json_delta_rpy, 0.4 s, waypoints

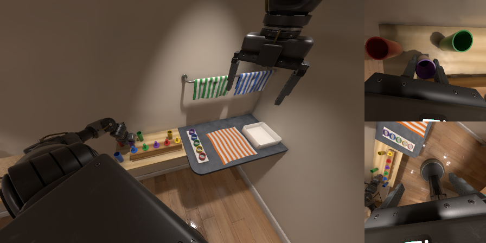R 453 56 618, 0 0 -100, 0 -100 0, 110. L 352 664 56, 26 21 -94, 61 -79 -1, 37. Base. Head 35 44. Camera 118 47 780, 60 41 -69, 57 -82 0

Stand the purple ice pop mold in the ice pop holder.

{"right": {"position": {"x": -0.3, "y": -0.2, "z": -0.2}}, "left": {"position": {"x": -0.1, "y": 0.4, "z": 10.4}, "rotation": {"roll": 0.2, "pitch": -0.9, "yaw": 0.1}, "grip": 0.30}}
